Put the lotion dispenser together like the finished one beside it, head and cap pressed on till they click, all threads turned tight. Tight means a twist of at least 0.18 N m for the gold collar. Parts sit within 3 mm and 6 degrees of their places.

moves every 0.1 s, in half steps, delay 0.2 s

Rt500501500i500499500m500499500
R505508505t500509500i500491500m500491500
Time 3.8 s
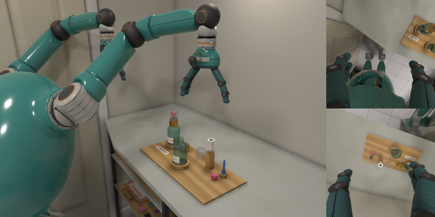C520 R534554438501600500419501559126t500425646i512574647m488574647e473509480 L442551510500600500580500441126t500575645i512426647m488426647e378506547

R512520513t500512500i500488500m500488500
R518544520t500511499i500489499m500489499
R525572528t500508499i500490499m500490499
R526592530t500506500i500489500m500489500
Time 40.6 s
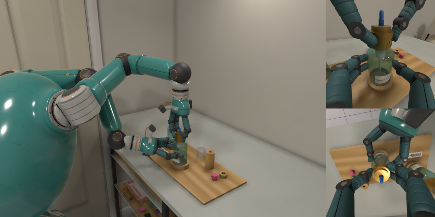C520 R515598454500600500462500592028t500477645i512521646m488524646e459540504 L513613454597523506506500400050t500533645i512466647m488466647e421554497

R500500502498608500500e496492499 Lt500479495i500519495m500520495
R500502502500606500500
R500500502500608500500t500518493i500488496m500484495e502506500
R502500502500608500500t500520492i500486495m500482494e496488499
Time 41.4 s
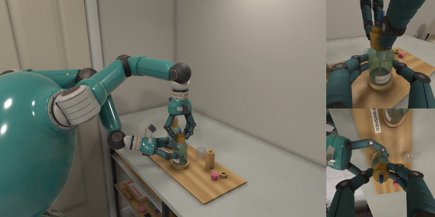C520 R515598454500600500594500534028t500477645i512521646m488524646e459542504 L513613454597523506506500400050t500533645i512467646m488466646e421553497

R502500500500588500500t500516495i500490497m500485496
R500502500500566500500t500515495m500487496
R500500502500538500500t500514495i500491497
hold
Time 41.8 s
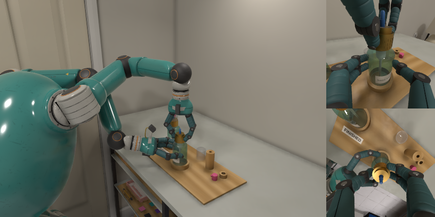C520 R516599455500600500593500464029t500477645i512521646m488524646e459542504 L513613454597523506506500400050t500533645i512467646m488466646e421553497

Rt500516495i500489497m500485496
Rt500518493i500487496m500483495
Rt500520492i500486495m500482494
hold
Rt500515495i500489497m500486496
Rt500505499i500496499m500495499
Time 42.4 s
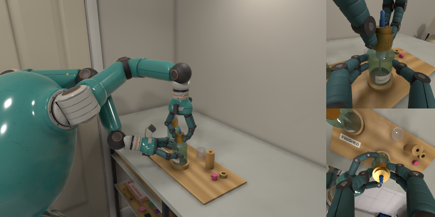C520 R516599455500600500589500454028t500477645i512521646m488524646e459544504 L513613454597523506506500400050t500533645i512467646m488466646e421553497

R500498500t500499500i500501500m500501500
Rt500498500i500502500m500502500
R500500500500496500500t500497500i500503500m500503500
R500500500500472500500t500496500i500504500m500504500e498488498
R498500500500444500500t500494500i500507500m500505500
R496500499502418500500m500503500
R498500498502400500500e496474497
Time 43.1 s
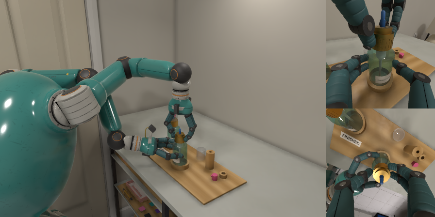C520 R516598455500600500591500458035t500474645i512524646m488527647e459543504 L513613454597523506506500400050t500534645i512467646m488467646e421553497

R498500498500394500500
R498500498500392500500t500499500e493472494
R496500497500390500500
R499498496502390500500
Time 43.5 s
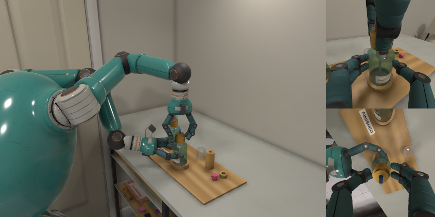C520 R515598454500600500595500531045t500469645i512531647m488531647e458538503 L513613454597523506506500400050t500534645i512467646m488467646e421553497

R499498496502392500500e498466489
R501502496500390500500
R501500496500390500500e499468487
R501500496500392500500
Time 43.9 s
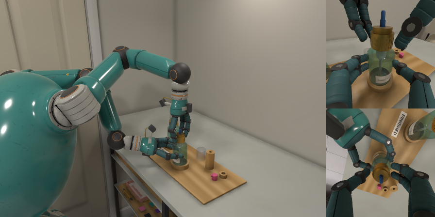C520 R515598454500600500542500591046t500468645i512531647m488531647e457532502 L513613454597523506506500400050t500534645i512467646m488467646e421554497

R502500498500392500500e499464484
R502500498500390500500
R502500498502390500500
R502502498502392500500e502466480
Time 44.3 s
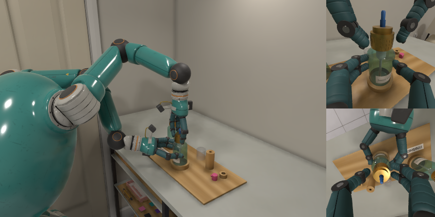C520 R515599453500600500462500592046t500468645i512531647m488531647e457524499 L513613454597523506506500400050t500534645i512467646m488467646e421553497

R502500498500392500500
R504498499500392500500e501478486
R504498501500390500500e500486492
R504500503502390500500e502502500
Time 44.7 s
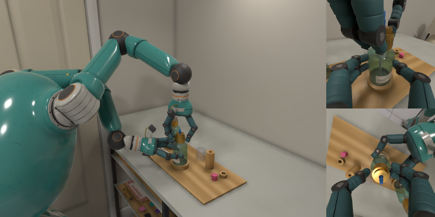C520 R515599453500600500406500535046t500468645i512531647m488531647e457517494 L513613454597523506506500400050t500534645i512467646m488467646e421554497

R502502502502392500500
R502502502500392500500e500500500
R500500502500390500500e498502502
R500500502502392500500e499504504
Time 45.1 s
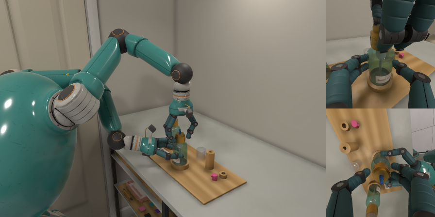C520 R516599453500600500411500455046t500468645i512531647m488531647e457515493 L513613454597523506506500400050t500534646i512468646m488467646e421554497

R500500502502392500500e499506504
R500500502500394500500e498502502
R500500502500410500500
R500498502502432500500
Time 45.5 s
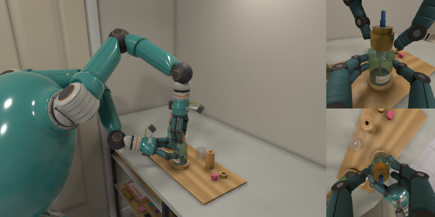C520 R516599454500600500472500404046t500468645i512531647m488531647e457516494 L513613454597523506506500400050t500534646i512468646m488467646e421554497

R500500502502462500500
R500502500500488500500
hold
R500500500
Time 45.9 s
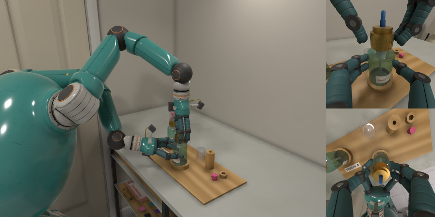C520 R516599454500600500523500403046t500468645i512531647m488531647e457513492 L513613454597523506506500400050t500534646i512468646m488467646e421554497

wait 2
R500498502t500504500i500496500m500496500
Rt500512500i500488500m500488500
Ri500488500m500488500
R500500500500504500500t500503499i500498499m500497499
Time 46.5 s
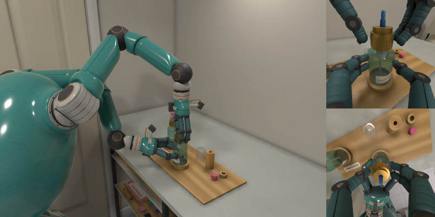C520 R516599454500600500524500403044t500469645i512530647m488530647e457513492 L513613454597523506506500400050t500534646i512468646m488467646e421554497

R500502500500528500500t500509497i500495498m500493497
R500502500500556500500t500517493i500489496m500487495
R500500498498582500500t500520492i500486495m500483494
R500500498498600500500t500518494i500487496m500483495
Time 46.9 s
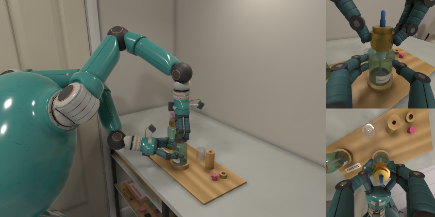C520 R516598454500600500520500402032t500475645i512523646m488525647e457514493 L513613454597523506506500400050t500534646i512467646m488467646e421554497

R500500500500608500500t500513496i500491498m500486497
R500500500500608500500e503530515
R498500498498608500500m500486496
R498500498498610500500
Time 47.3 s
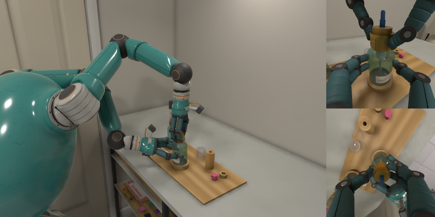C520 R516599454500600500448500415029t500477645i512522646m488524646e457522497 L513613454597523506506500400050t500534645i512467646m488467646e421553497

R498500500500610500500
R500502500500608500500e504528511
R498502500500608500500t500515495i500490496m500485495
R498500502500610500500t500517494i500488496m500484495
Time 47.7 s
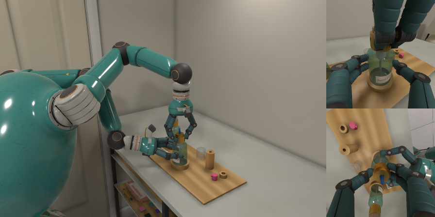C520 R516599453500600500402500480029t500477645i512522646m488524647e458529500 L513613454597523506506500400050t500534645i512467646m488467646e421554497

R498500502498610500500t500519493i500487496m500482494e503528507
R498500502498608502500t500520493i500487496
R498500502500608500500m500482494
R500500502500608500500t500520492e503520507
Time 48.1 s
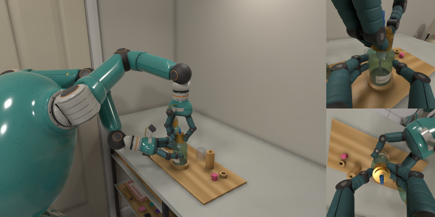C520 R516599453500600500419500559028t500477645i512521646m488524647e458535502 L513613454597523506506500400050t500534645i512467646m488467646e421554497

R499500504500608500500
R499500504500608500500
R500500502500610500500e500506502
R500500502500608500500e498490498
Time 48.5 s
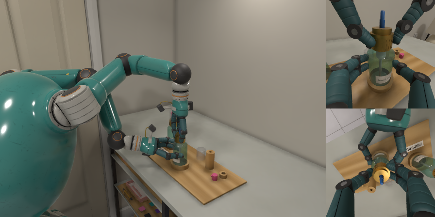C520 R515599453500600500477500597028t500477645i512521646m488523646e459541504 L513613454597523506506500400050t500534645i512467646m488467646e421554497

R500500502500600500500e498496500
R500500502498590500500t500518494i500489497m500484495
R500500502498576502500t500514495i500492497m500487496e498500502
R502500502500564500500e499482496
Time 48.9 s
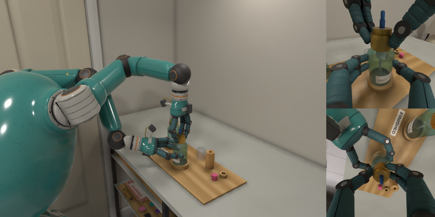C520 R515599454500600500561500579028t500477645i512520646m488523646e459542504 L513613454597523506506500400050t500534646i512467646m488467646e421553497

R502500500500556500500t500515495m500486496
R500500502500548500500t500514495m500487496
R500500502500544500500t500515495m500486496e502508500
R502500502500544500500t500517494i500490497m500484495
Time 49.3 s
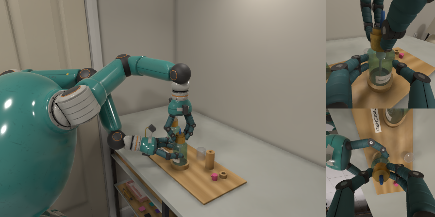C520 R515599454500600500592500539028t500477645i512521646m488523646e459541504 L513613454597523506506500400050t500534645i512467646m488467646e421553497

R502500500500544500500t500519492i500489496m500483494
R500500500500542500500t500520492i500489496m500482494e502500498
R500500500500538500500e501488496
R500498500500532500500i500490497m500481494
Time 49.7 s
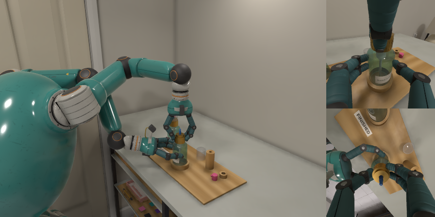C520 R515599455500600500599500511028t500477645i512519646m488524646e459544505 L513613454597523506506500400050t500534645i512467646m488467646e421553497

R500498500500520500500
R500500500
hold
R500500498
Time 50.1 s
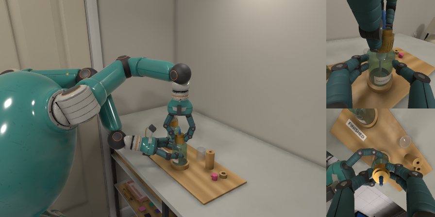C520 R515599455500600500599500486027t500477645i512518645m488524646e459543504 L513613454597523505505500400049t500533645i512468646m488467646e421553497

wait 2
R500498500500490500500t500515495i500493498m500485496 Lt500483496i500513497m500514497
R500498500500478500500t500505499i500498500m500495499 L496500501t500494499i500504499m500505499
R500498500500484500500t500499500i500501500m500501500 Lt500501500i500499500m500499500
Rt500498500i500502500m500502500 L494500499t500502500i500498500m500498500
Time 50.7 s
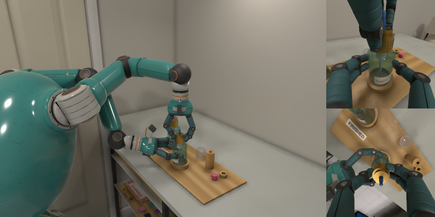C520 R515599455500600500599500489027t500477645i512519646m488524646e459543504 L514613454597523505505500400049t500533645i512468646m488467646e421553497

R500494500i500502500m500503500 L480496498t500502500i500497500m500497500
R500490500500502500500 L465492499t500503500i500496500m500496500
R500478500500512500500e501486496 L451488498t500512500i500489500m500488500
R500466500500524500500e499478496 L442486496t500514500i500486500m500486500
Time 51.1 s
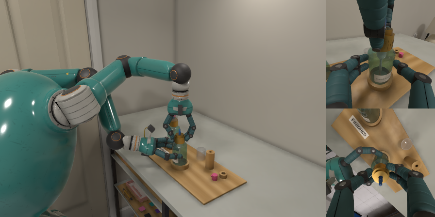C520 R515599455500600500600500496032t500474645i512521646m488526647e458542504 L511613454597523506506500400054t500536646i512465646m488465646e421553497

R500450500e497472493 L442484496e500484508
R502442498500502500500i500504500m500499500e498466491 L444486497e498476508
R512464490500480500500t500499500i500505500e513472486 L447490497m500498500e499478504
R526492481500460500500e526476483 L452492496e500482502
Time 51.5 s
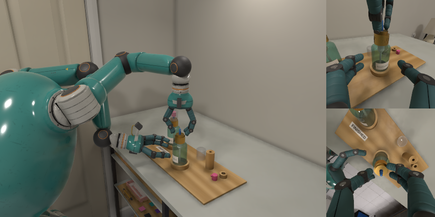C520 R515593455500600500599500486033t500474645i512521646m488527647e458538503 L501610453597523506506500400077t500548646i512454647m488453646e421547500

R536520473500444502500 L454498497e498490500
R543532468500432500500t500499500 L462494498
R544540466500428500500 L478494498
R541542468500428500500 L492498498
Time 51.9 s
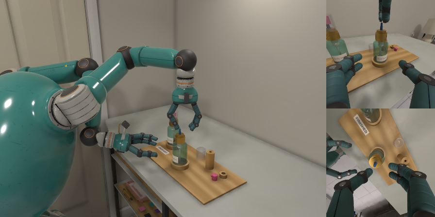C520 R520588451500600500599500512036t500473645i512526646m488526647e463532500 L488608452597523506506500400083t500551646i512451646m488450646e420543501

R541544468502428500500
R541544468502428500500e544498472
R541544470500428498500e543502472
R539544471500428498500e543506470
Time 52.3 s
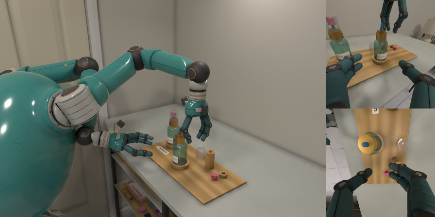C520 R530597443499600500579501562036t500473645i512526646m488526647e475533494 L485608452597523506506501400083t500551646i512451646m488450646e420543501

R539546471500428500500e543506468
R537550471500428500500e544510466
R534548474502430498500e536514473
R529548477500436498500e534518474
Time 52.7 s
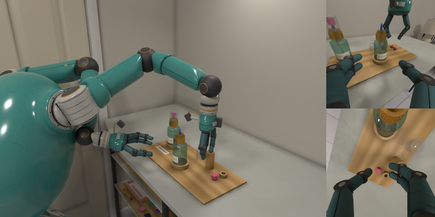C520 R537606438499600500542500591036t500473645i512526646m488526647e485534487 L485608452597523506506500400083t500551646i512451646m488450646e420543501

R522536484500450500500
R512526490500466500500
R505516495500482500500
R500506498500492500500
